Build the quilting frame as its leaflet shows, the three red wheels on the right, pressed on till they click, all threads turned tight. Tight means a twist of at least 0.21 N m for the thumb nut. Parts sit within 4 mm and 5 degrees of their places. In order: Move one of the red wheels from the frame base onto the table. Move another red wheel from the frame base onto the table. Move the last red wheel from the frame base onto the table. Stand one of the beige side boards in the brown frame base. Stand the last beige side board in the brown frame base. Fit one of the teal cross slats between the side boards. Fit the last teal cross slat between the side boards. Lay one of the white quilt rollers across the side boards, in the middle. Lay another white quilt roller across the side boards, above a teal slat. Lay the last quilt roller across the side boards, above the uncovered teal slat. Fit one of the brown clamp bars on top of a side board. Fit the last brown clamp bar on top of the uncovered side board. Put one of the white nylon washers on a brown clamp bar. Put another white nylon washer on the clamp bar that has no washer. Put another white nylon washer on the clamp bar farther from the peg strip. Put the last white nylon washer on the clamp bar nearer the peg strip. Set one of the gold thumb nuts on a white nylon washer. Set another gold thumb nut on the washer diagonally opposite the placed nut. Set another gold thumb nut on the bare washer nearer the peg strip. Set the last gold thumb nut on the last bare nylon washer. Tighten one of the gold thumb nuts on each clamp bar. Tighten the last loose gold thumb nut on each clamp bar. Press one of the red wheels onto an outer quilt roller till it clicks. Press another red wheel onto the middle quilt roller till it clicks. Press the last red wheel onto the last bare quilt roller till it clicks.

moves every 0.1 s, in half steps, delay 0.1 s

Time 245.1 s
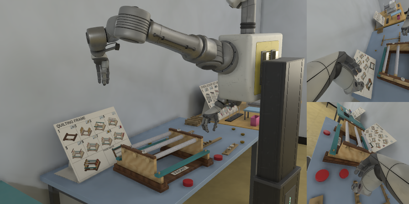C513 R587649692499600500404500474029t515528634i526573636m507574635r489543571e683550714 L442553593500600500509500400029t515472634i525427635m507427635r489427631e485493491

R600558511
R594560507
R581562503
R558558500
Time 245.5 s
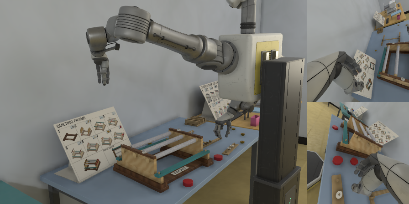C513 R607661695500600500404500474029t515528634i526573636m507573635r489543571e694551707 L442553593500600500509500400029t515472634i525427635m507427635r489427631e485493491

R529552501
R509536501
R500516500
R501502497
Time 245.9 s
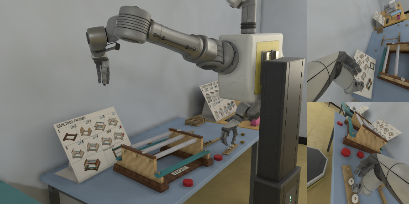C513 R615672695499600500404499474029t515528634i526573636m507573635r489543571e697557703 L442553593500600500509500400029t515472634i525427635m507427635r489427631e485493491

hold
hold
hold
R502512499
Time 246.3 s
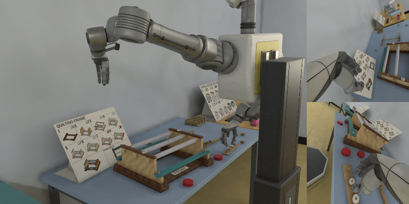C513 R615672695500600500404500474029t515528634i526573636m507573635r489543571e697557702 L442553593500600500509500400029t515472634i525427635m507427635r489427631e485493491

R502526499
R501534497
R501530497
R501518497
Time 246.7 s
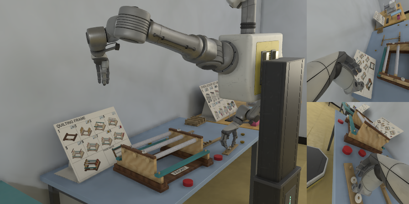C513 R615677695500600500404500474029t515528634i526573636m507573635r489543571e696561702 L442553593500600500509500400029t515472634i525427635m507427635r489427631e485493491

hold
hold
hold
Rt500502500i500495499m500497500
Rt501504500i500493499m500495500
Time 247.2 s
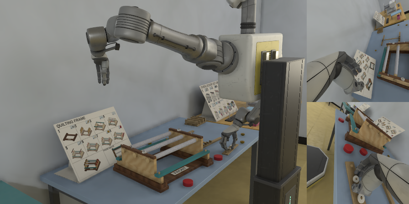C513 R615679695500600500404500474029t515528634i526573636m507573635r489543571e695563701 L442553593500600500509500400029t515472634i525427635m507427635r489427631e485493491

Ri500494500m500495500
Rt501504500i500496500m500495500
Rt501503500i500496500m500495500
Rt501503500i500495500m500495500
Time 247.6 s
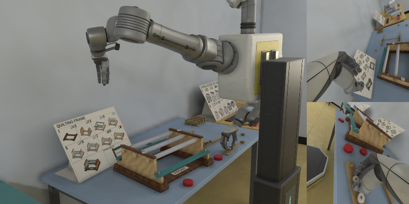C513 R615679695500600500404500474019t516532634i526566635m507568635r489543571e695563701 L442553593500600500509500400029t515472634i525427635m507427635r489427631e485493491

Rt500499500i499500500m500495500
Ri500501500m500495500
Rt500503499i500497499m500499499
Rt501509498i500494499m500499499r500500499
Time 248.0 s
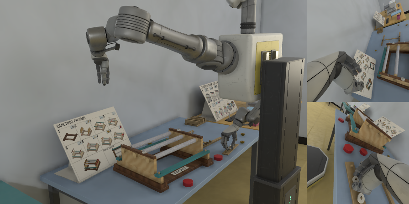C513 R615679695500600500404500474016t515531634i525566636m507562636r489543571e695563701 L442553593500600500509500400029t515472634i525427635m507427635r489427631e485493491

Rt501508499m500499499r500500497
Rm500498499
R502490499t500507499i498494498r500500497
R502472499t500508498r500500497
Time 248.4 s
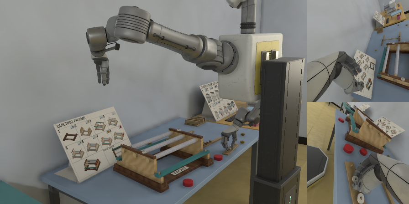C513 R615679695500600500404500474014t516534634i526565636m507562635r489544568e695563701 L442553593500600500509500400029t515472634i525427635m507427635r489427631e485493491

R487448501t501508498r500500497
R467428503t501508497i499494498r500501497
R445418503t501509497i499493498m500498499r500501497
R428420499t500510497r500501497
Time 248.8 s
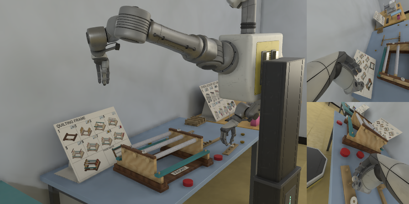C513 R612669695500600500404500474013t516534634i526565636m507561635r489544565e695556704 L443553593500600500509500400029t515472634i525427635m507427635r489427631e485493491

R417426493t500510498m500497499r500501497
R410430487t500511497i499492497
R408436482t500511497r500501499
R408440477t500511497r500501499
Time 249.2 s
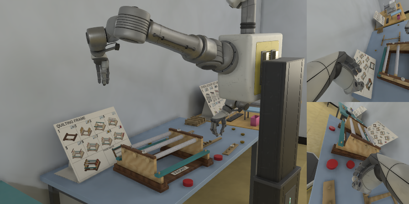C513 R595654694500600500403500474013t516534634i526564636m507561635r489545561e687550712 L442553593500600500509500400029t515472634i525427635m507427635r489427631e485493491

R406444472t500511497
R404448466t500511497
R404452462500500500500t500511497
R404456457t500511497e414520523
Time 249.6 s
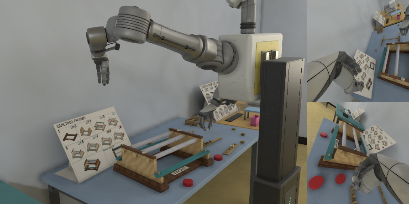C513 R575642689500600500404500474012t516534634i526564636m507561635r489546560e674552718 L442553593500600500509500400029t515472634i525427635m507427635r489427631e485493491

R405458455t500511497
R407462452t500511497
R408464450t500511497
R408466445t500511497
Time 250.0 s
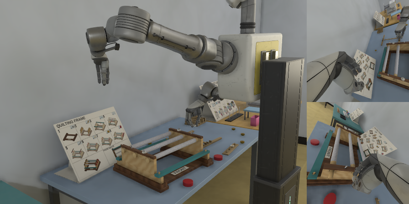C513 R557635681500600500403500474012t516534634i526564636m507561635r489546560e655557721 L442553593500600500509500400029t515472634i525427635m507427635r489427631e485493491

R407468443t500511497
R407472443t500511497e390520491
R408474441t500511497e388516486
R409478438t500511497e389516477
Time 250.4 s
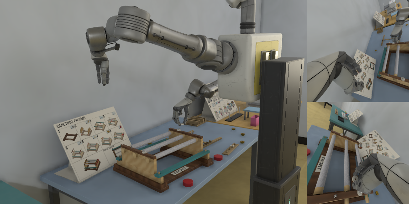C513 R535628668501600500403501474012t516534634i526564636m507561635r489546560e634562720 L442553592500600500509500400029t515472634i525427635m507427635r489427631e485493491

R411480437t500511497
R411482437t500511497
R412486435t500511497
R412488435t500511497
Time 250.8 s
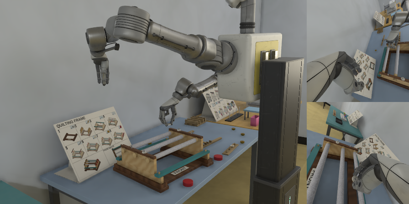C513 R515624655501600500403501474012t516534634i526564636m507561635r489546560e611565714 L442553592500600500509500400029t515472634i525427635m507427635r489427631e485493491

R412490435t500511497e400504446
R413492432t500511497e402500441
R414498434t500511497e408502434
R414502434t500511497e414504428
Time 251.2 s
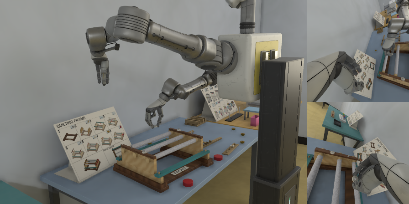C513 R499623643501600500404501474012t516534634i526564636m507561635r489546560e590566703 L442553592500600500509500400029t515472634i525427635m507427635r489427631e485493491

R414508434t500511497e418504422
R414514434t500511497
R423528439t500511497i498492497
R433542448t500511497
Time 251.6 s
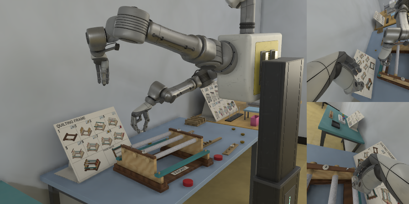C513 R478625627501600500404501474012t516534634i526564636m507561635r489546560e572566687 L442553592500600500509500400029t515472634i525427635m507427635r489427631e485493491

R455552465t500511497
R480550484t500511497
R499536498t500511497
R504518505t500511497
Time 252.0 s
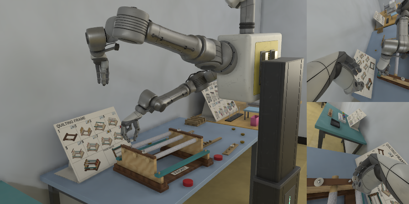C513 R467634618501600500404501474013t516534634i526564635m507561635r489546560e565570673 L442553592500600500509500400029t515472634i525427635m507427635r489427631e485493491

Rt500511497
Rt500511497
Rt500511497
R503500497t500511497
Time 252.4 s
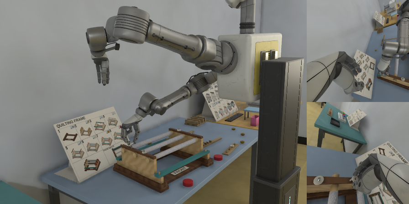C513 R467637619500600500404500474013t516534634i526564635m507561635r489546560e566572672 L442553593500600500509500400029t515472634i525427635m507427635r489427631e485493491

R505504491500502500500t500511497
R505508491t500511497
R505508496t500511497
R504506498t500511497e494494496
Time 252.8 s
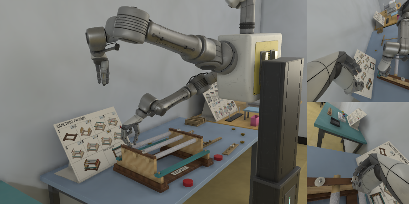C513 R467638617500600500403500475013t516534634i526564635m507561635r489546560e566573671 L442553592500600500509500400029t515472634i525427635m507427635r489427631e485493491

R504506498t500511497e493488499
R503506501t500511497e492490497
Rt500511497e494494496
Rt500511497m500498499 L504498500
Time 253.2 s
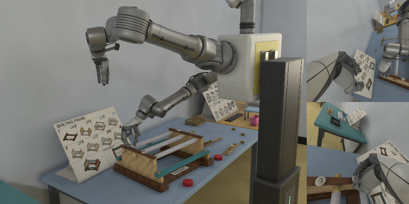C513 R467640617500600500403500475013t516534634i526564635m507561635r489546560e565572671 L442553592500600500509500400029t515472634i525427635m507427635r489427631e485493491

Rt500511497
Rt500511497
R504500500t500511497
R504506500t500511497e494494496
R503508501t500511497e494492496
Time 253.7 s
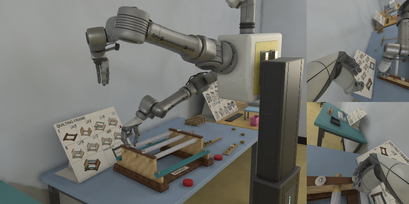C513 R467640617500600500403500475013t516534634i526564635m507561635r489546560e565572671 L442553593500600500509500400029t515472634i525427635m507427635r489427631e485493491

Rt500511497e494494496
Rt500511497
Rt500511497
Rt500511497
Rt500506499i499496499m500499500
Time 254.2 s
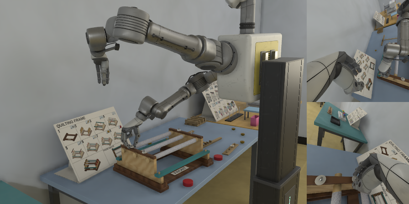C513 R467641617500600500403500475012t516534634i526564635m507561634r489546560e564571671 L442553592500600500509500400029t515472634i525427635m507427635r489427631e485493491

Rt500501500i500499500m500499500
Rt500499500i500501500m500501500
hold
Ri500501500m500502500
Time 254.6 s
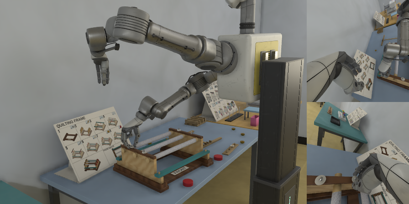C513 R467641617500600500403500475015t516532635i526565636m507561634r489546560e564571671 L442553592500600500509500400029t515472634i525427635m507427635r489427631e485493491

R504498498t500499500i500502500m500502500
Rt499496500i500505500m500507501r500500501
Rt499494500i500507500m500513501r500498505
Rt499496500m500514501r500499506
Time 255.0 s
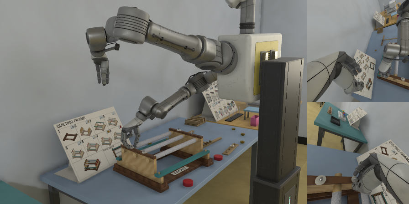C513 R467641617500600500403500475019t515531634i526568636m507564634r489546560e564571671 L442553593500600500509500400029t515472634i525427635m507427635r489427631e485493491

R503496501t500499500i499503500m500511501r500499506
R503482501t500501500m500507501r500499506
R504464500m500500501
R515448509m500496500r500499503
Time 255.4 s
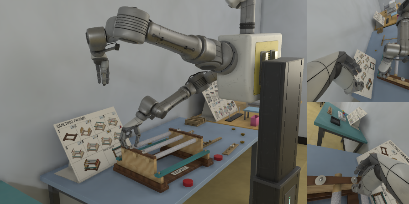C513 R467640617500600500403500475032t515527634i526573636m507578635r489544568e564570672 L442553592500600500509500400029t515472634i525427635m507427635r489427631e485493491

R529442523m500495500
R548448543
R567460561e546478580
R578472574e559482586
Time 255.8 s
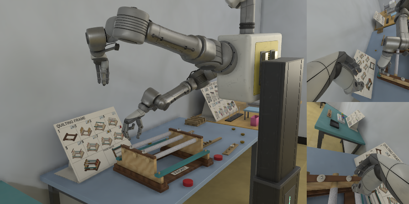C513 R472630622500600500403500475030t515528634i525573636m507574635r489543571e568566681 L442553592500600500509500400029t515472634i525427635m507427635r489427631e485493491

R582480577e567484583
R583488576e573488576
R583492576e575486571
R583494576e579484565
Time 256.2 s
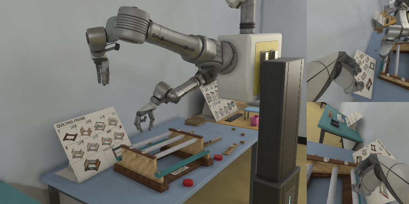C513 R488625637499600500403499475030t515528635i525573636m507573635r489543571e582564699 L442553593500600500509500400029t515472634i525427635m507427635r489427631e485493491

R585498575e584484561
R585500575e586482555
R585502575e588480550
R586504572e591476547
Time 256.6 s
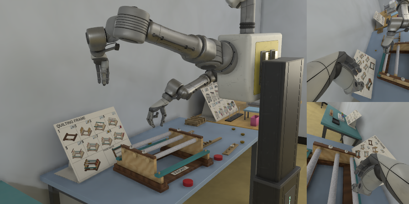C513 R504624653499600500403500475030t515528635i525573636m507573635r489543571e600561712 L442553592500600500509500400029t515472634i525427635m507427635r489427631e485493491

R588504572
R590506571
R589508569
R590510566
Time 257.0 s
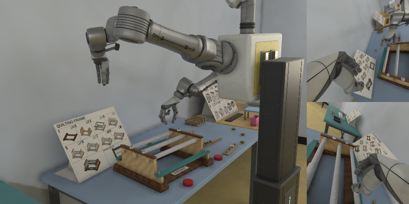C513 R522625668500600500403500475030t515528635i525573636m507573635r489543571e620557721 L442553593500600500509500400029t515472634i525427635m507427635r489427631e485493491

R590510566
R593514563e592462514
R594514560e588458509
R594516559e586460503
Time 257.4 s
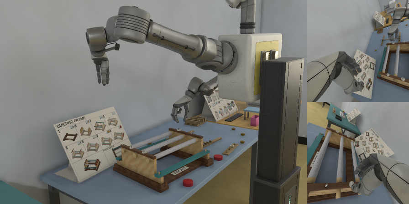C513 R540628682500600500403500475030t515528635i525573636m507573635r489543571e641551725 L442553593500600500509500400029t515472634i525427635m507427635r489427631e485493491

R594518554
R597522551
R600522547
R600526543
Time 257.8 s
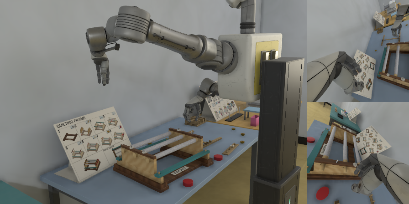C513 R557631693500600500403500475030t515528635i525573636m507573635r489543571e660543724 L442553593500600500509500400029t515472634i525427635m507427635r489427631e485493491

R600528538
R600532532
R602534527
R602538521
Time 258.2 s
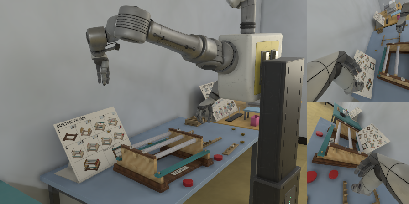C513 R580637702500600500403500475030t515528635i525573636m507573635r489543571e676537720 L442553593500600500509500400029t515472634i525427635m507427635r489427631e485493491

R602542516
R600548511
R597554505
R591560499
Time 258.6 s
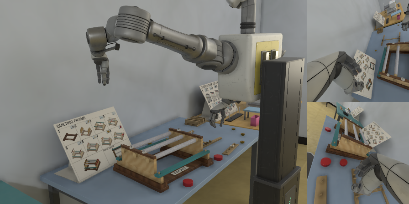C513 R601646706500600500403500475030t515528635i525573636m507573635r489543571e688535715 L442553593500600500509500400029t515472634i525427635m507427635r489427631e485493491

R585568495
R569576493
R551582492
R530570494
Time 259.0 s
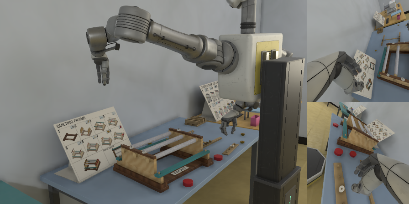C513 R618660706500600500403500475030t515528635i525573636m507573635r489543571e695542708 L443553593500600500509500400029t515472634i525427635m507427635r489427631e485493491

R512552497
R502528499
hold
R501498497
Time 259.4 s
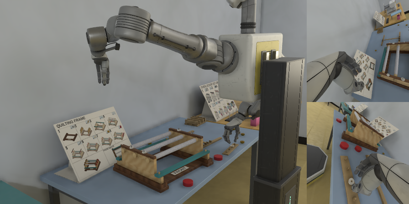C513 R622672706500600500403500475030t515528635i525573636m507573635r489543571e695551706 L442553593500600500509500400029t515472634i525427635m507427635r489427631e485493491

hold
hold
hold
hold
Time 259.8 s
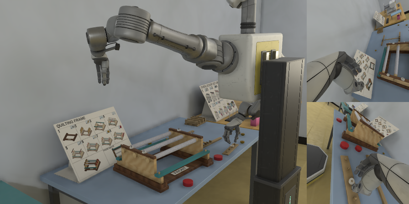C513 R622672705500600500403500475030t515528635i525573636m507573635r489543571e696551706 L442553593500600500509500400029t515472634i525427635m507427635r489427631e485493491

R497498499
hold
hold
hold
R503514497
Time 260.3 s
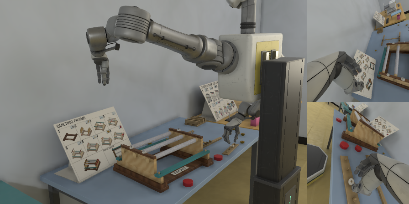C513 R621672706500600500403500475030t515528635i525573636m507573635r489543571e695551706 L442553593500600500509500400029t515472634i525427635m507427635r489427631e485493491

R503528497
R503534497
R504530498501498502500
R503518497
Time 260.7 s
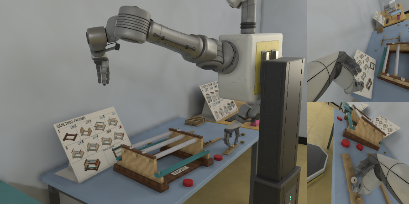C513 R622678705500600500403500475030t515528635i525573636m507573635r489543571e694555705 L442553593500600500509500400029t515472634i525427635m507427635r489427631e485493491

hold
R501500497
hold
Rt500503500i500498500m500498500
Rt501506500i500494500m500495500
Rm500495500
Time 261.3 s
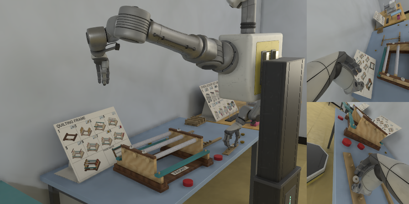C513 R622679705500600500404500474029t515528635i525573636m507573635r489543571e694557705 L442553593500600500509500400029t515472634i525427635m507427635r489427631e485493491

Rt501506500i500494500m500495500
Rt501506500i500494500m500495500
Rt501506500i500494500m500495500
Rt500502499i500499499m500495500
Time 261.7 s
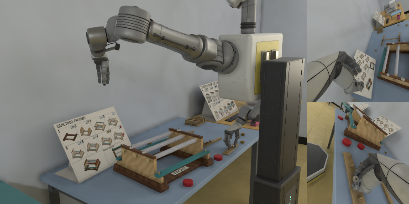C513 R622679705500600500404500474018t516533635i526566636m507566636r489543571e694557705 L442553593500600500509500400029t515472634i525427635m507427635r489427631e485493491

Rm500494500
Rt501507498i500496499m500499499
Rt501512497i499493499m500498498r500500499
Rt502516496i499492498m499497497r500500497
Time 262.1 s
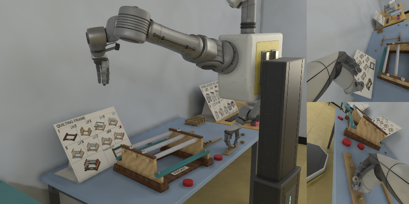C513 R622679705500600500404500474015t516532635i526565635m507562636r489543571e694557705 L442553593500600500509500400029t515472634i525427635m507427635r489427631e485493491

Rt502516496i498491498m499495498
R502498499t502515496i498491497r500500497
R502482499t501515496r500500497
R497464497t501513497m500497499r500500497
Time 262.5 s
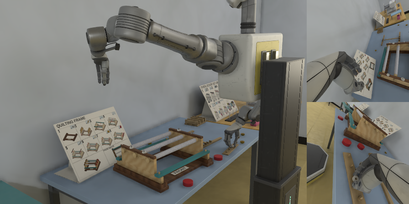C513 R622679705500600500404500474013t516535635i526565636m506562635r489543568e694557705 L442553593500600500509500400029t515472634i525427635m507427635r489427631e485493491

R480442489500498500500t501511498i499492498r500501497
R462430477500494500500t501511498r500501497
R443428467500490500500t501512497r500501497
R429434460500484500500t501511497
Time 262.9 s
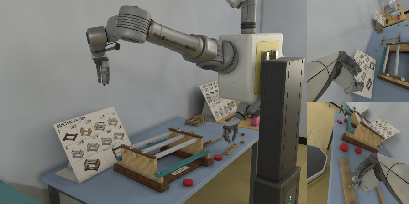C513 R618669703500600500404500472013t516534635i527564637m506562635r489544564e695550707 L443553593500600500509500400029t515472634i525427635m507427635r489427631e485493491

R421440457499482498500t501513496i498491497r500501498
R419440456497482499500t501513496m500496498
R419442456498482501500t501514495i498490496r500501499
R419442456498482501500t501514496r500501499
